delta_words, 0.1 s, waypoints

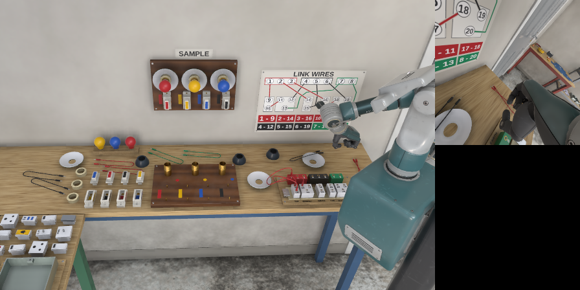R 527 938 1173, 3 100 6, 95 -5 31, 5, tips 18 32 106, 18 61 108, 6 44 74, -10 40 66, -22 39 59. Base. Camera 1916, 2 63 78, 100 -3 0

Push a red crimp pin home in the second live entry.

R right 50 down 18 away 41 tipaway 2 ccw 28 tipleft 1 open 1t499500500i500500500m500500500r500500500l501500499 B500500500
